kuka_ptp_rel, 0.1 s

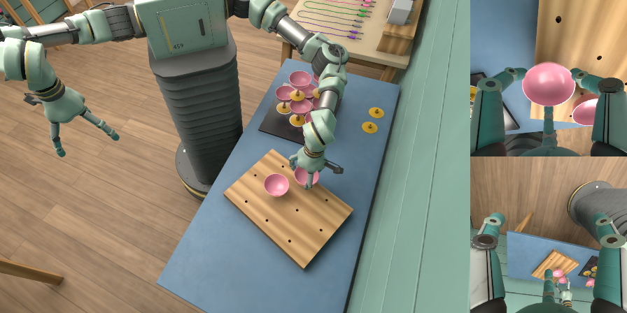R joints 122 58 -101 105 -114 126 58, 437 -330 386, 0 0 -100, -57 82 0, 142, tips 0 -82 147, 71 41 147, -71 41 147. L joints 71 38 -76 74 -138 105 -18, 581 285 95, 0 0 -100, 94 -34 0, 76, tips 0 46 146, 40 -23 147, -40 -23 146. Torso joints 385. Base. Camera 986 0 952, -54 6 -84, 23 97 -8

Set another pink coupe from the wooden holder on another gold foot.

L: PTP_REL {A1 0.98, A2 0.30, A3 -0.20, A4 0.65, A5 0.19, A6 0.99, A7 -0.11}
L: GRIP(60.7)
